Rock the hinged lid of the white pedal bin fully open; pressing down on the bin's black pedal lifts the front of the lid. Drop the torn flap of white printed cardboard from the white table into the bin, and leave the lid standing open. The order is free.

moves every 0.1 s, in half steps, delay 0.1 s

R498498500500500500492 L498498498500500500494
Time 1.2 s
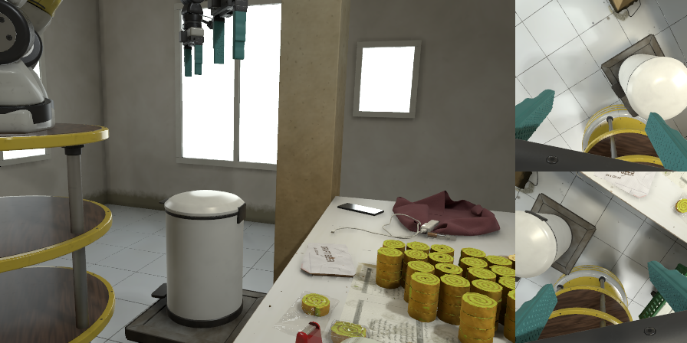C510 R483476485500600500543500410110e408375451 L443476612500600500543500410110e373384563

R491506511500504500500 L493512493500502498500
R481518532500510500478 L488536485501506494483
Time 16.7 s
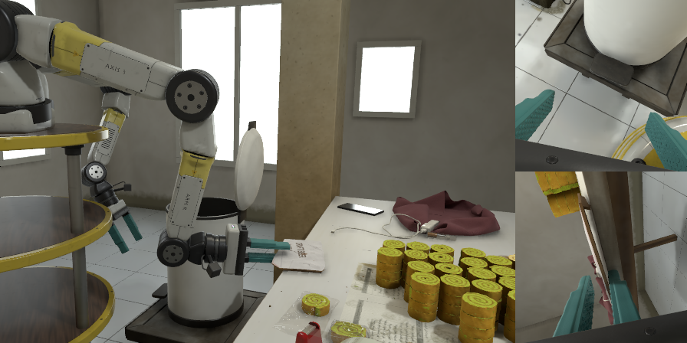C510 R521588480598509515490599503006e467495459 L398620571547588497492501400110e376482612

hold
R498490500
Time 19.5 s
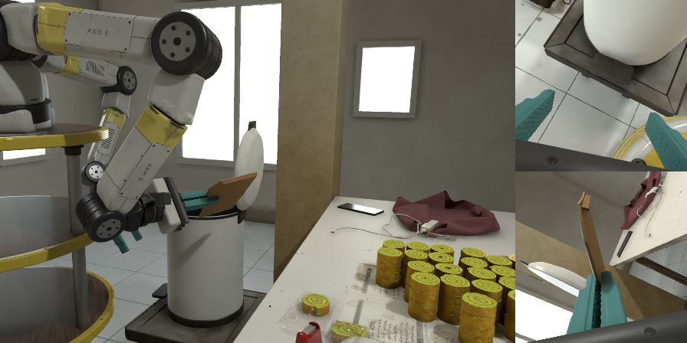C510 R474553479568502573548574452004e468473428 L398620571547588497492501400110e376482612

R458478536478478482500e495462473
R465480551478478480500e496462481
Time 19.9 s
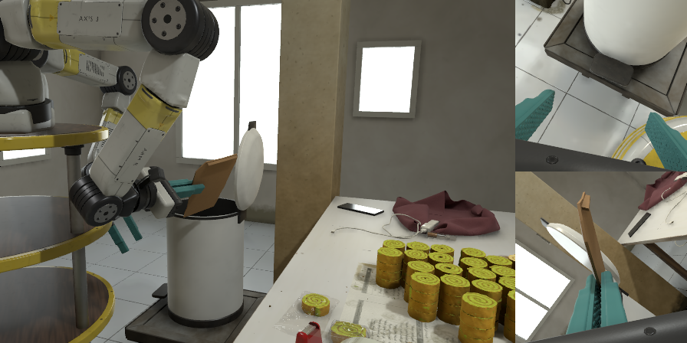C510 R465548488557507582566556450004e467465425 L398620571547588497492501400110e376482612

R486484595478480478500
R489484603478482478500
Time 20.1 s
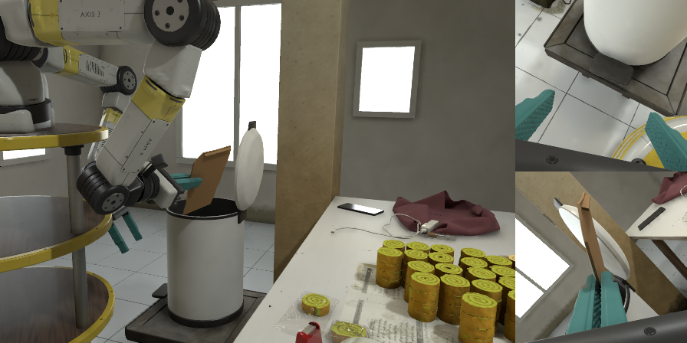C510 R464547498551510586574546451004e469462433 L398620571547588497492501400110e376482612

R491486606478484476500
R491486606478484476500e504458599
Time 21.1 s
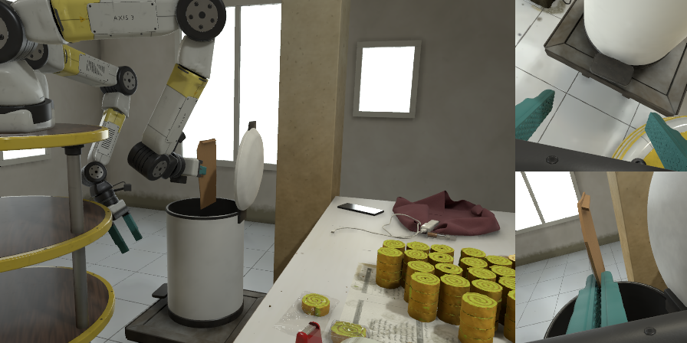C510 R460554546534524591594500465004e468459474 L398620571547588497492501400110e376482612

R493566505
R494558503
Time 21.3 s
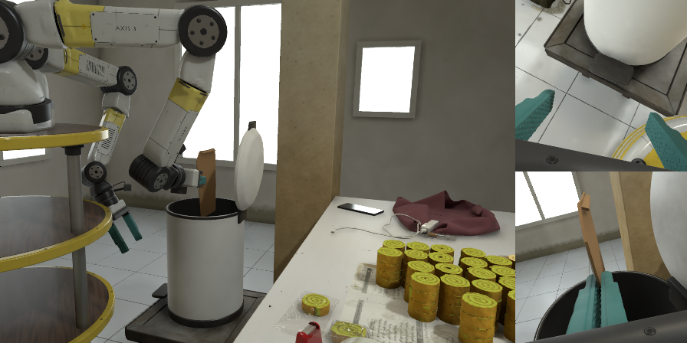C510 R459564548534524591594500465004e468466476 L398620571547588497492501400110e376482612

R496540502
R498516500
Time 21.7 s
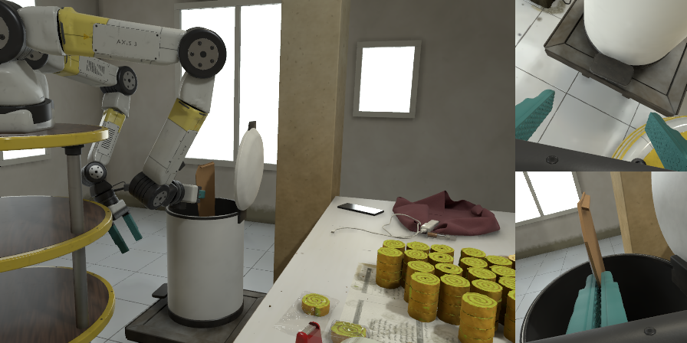C510 R459569548534524591594500465004e468472476 L398620571547588497492501400110e376482612

hold
hold
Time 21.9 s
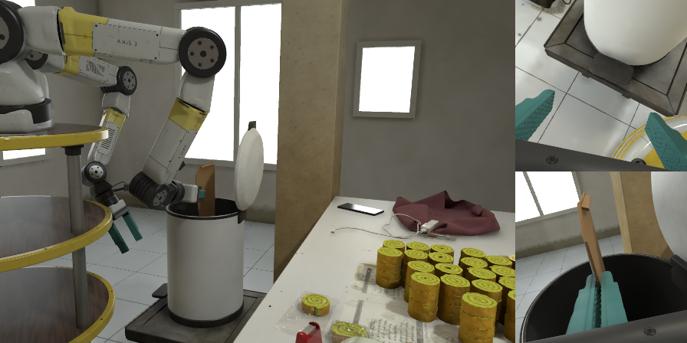C510 R459569548534524591594500465004e468472476 L398620571547588497492501400110e376482612

hold
R498498498
hold
hold
R500498498500500500526
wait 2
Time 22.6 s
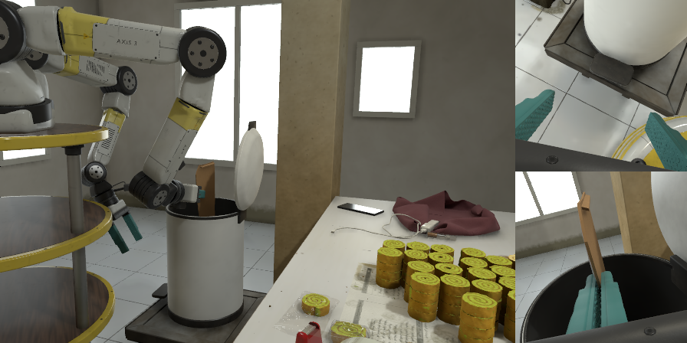C510 R459569548534524591594500465007e468471476 L398620571547588497492501400110e376482612

hold
hold
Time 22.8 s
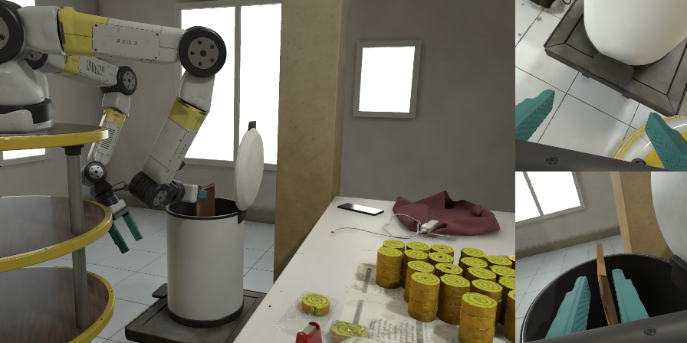C510 R459569548534524591594500465030e468471476 L398620571547588497492501400110e376482612

hold
R498496498500500500517
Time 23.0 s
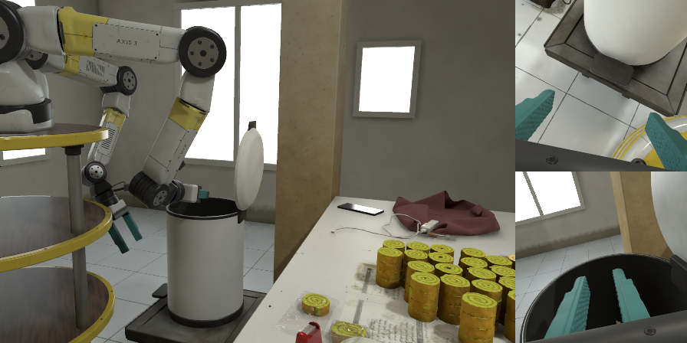C510 R459569548534524591594500465030e468471476 L398620571547588497492501400110e376482612

R498478498
R498456500500500500527
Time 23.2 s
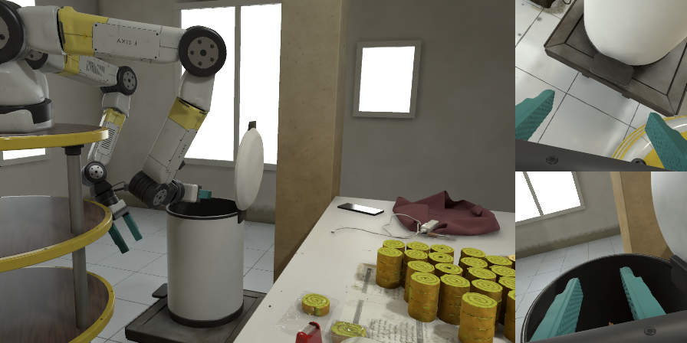C510 R459566548534525591594500465057e468469476 L398620571547588497492501400110e376482612

R498436504496500502500
R497422506490502503522
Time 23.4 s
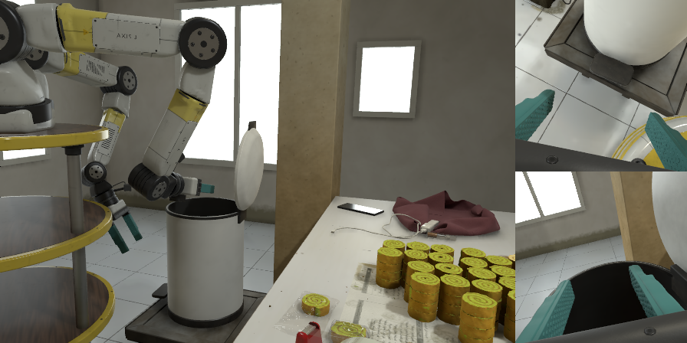C510 R459558549534527590594500465084e468462476 L398620571547588497492501400110e376482612

R493420513483502506500
R490426519477502510514
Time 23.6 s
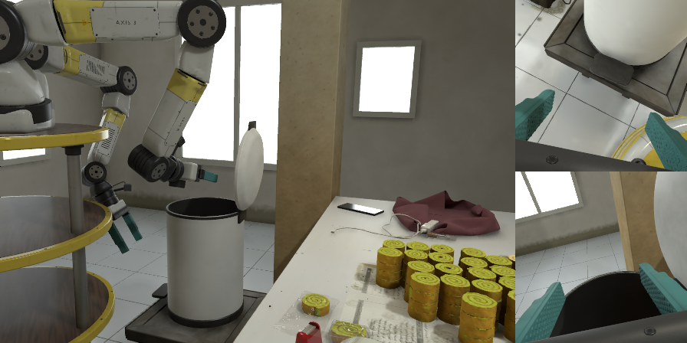C510 R458552550534533588593500464090e466448477 L398620571547588497492501400110e376482612

R488432521473504511500
R488436517473504509506
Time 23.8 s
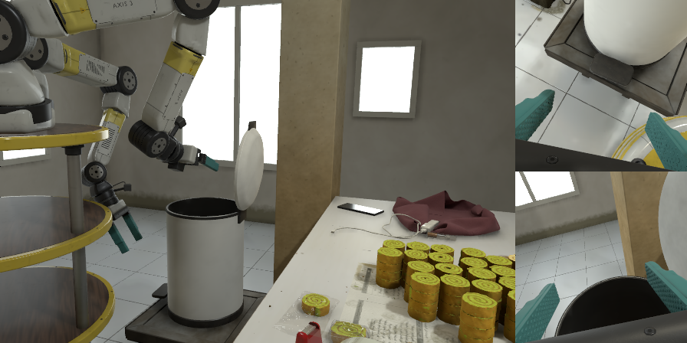C510 R457544552534543584593500463104e460432480 L398620571547588497492501400110e376482612

R489450513479502508500
R491466507485502507500
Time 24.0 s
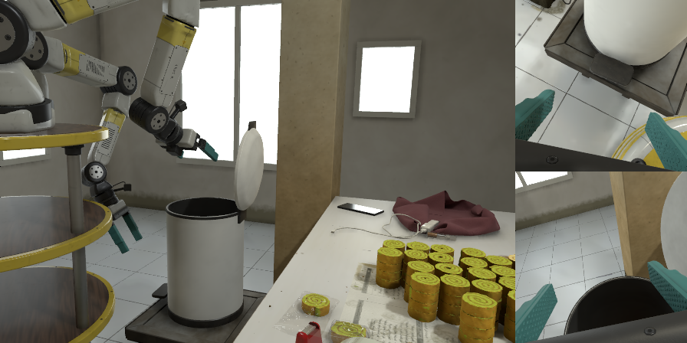C510 R456537554533552579592500462110e454420481 L398620571547588497492501400110e376482612

R496482504
hold
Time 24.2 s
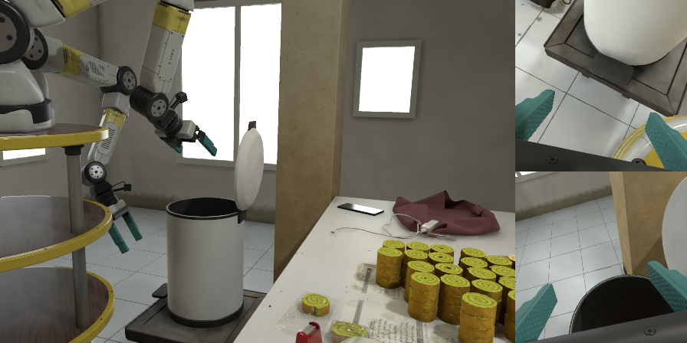C510 R456536555533554578592500461110e451416482 L398620571547588497492501400110e376482612

R500498498
hold
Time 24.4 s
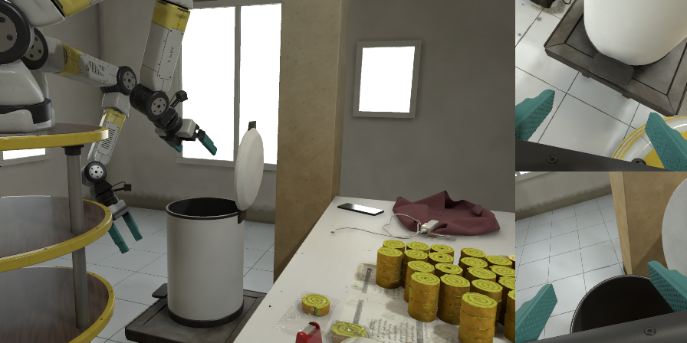C510 R456536555533554578592500461110e451416482 L398620571547588497492501400110e376482612

hold
hold
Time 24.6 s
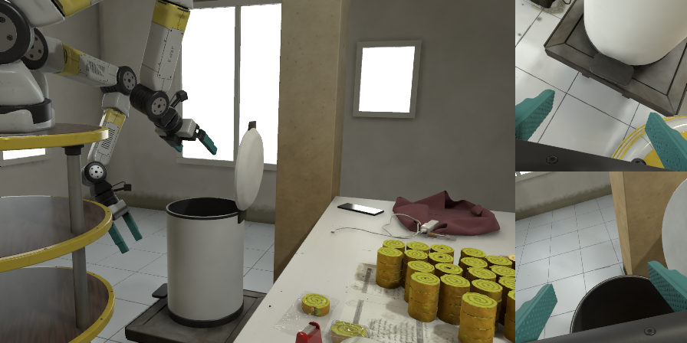C510 R456536555533554578592500461110e451416481 L398620571547588497492501400110e376482612

hold
hold
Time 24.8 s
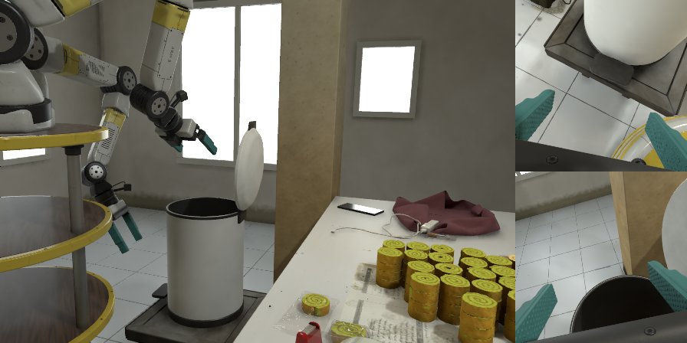C510 R456536555533554578592500461110e451416481 L398620571547588497492501400110e376482612

hold
hold
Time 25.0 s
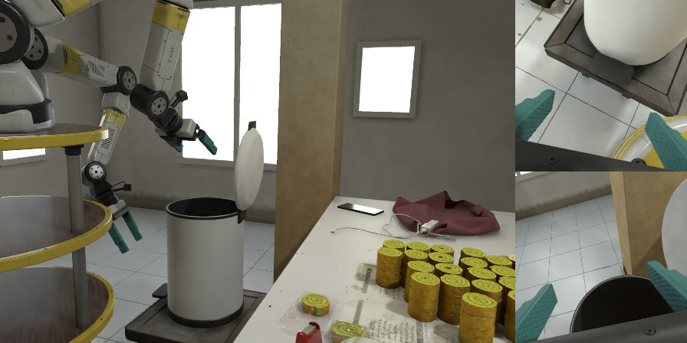C510 R456536555533554578592500461110e451416481 L398620571547588497492501400110e376482612

done
